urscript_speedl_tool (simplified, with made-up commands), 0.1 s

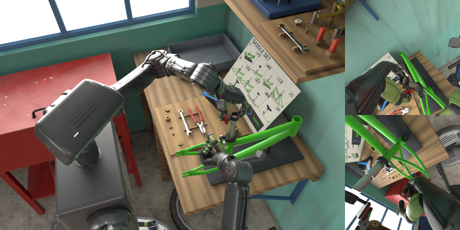R 80 834 613, -42 -10 90, -8 99 7, 8, tips 17 31 106, 18 63 108, 7 43 74, -10 40 66, -22 39 59. L 169 770 661, 0 100 0, -96 0 -28, 52, tips 16 -13 125, 23 -80 125, 6 -79 125, -10 -43 56, -22 -42 51. Base. Camera 1898, -4 75 66, 100 5 0

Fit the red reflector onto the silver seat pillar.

right: speedl(in_tool([0.000, 0.000, 0.000, 0.00, 0.00, 0.00]), a=5)
right: rq_move(235)
right: set_thumb([0.000, 0.000, 0.000])
right: set_index([0.000, 0.000, 0.000])
right: set_middle([0.000, 0.000, 0.000])
right: set_ring([0.000, 0.000, 0.000])
right: set_little([0.000, 0.000, 0.000])
left: speedl(in_tool([-0.007, 0.009, 0.022, 0.00, 0.00, 0.00]), a=5)
left: rq_move(157)
left: set_thumb([0.000, 0.000, 0.000])
left: set_index([0.000, 0.000, 0.000])
left: set_middle([0.000, 0.000, 0.000])
left: set_ring([0.000, 0.000, 0.000])
left: set_little([0.000, 0.000, 0.000])
set_base([0.000, 0.000, 0.00])
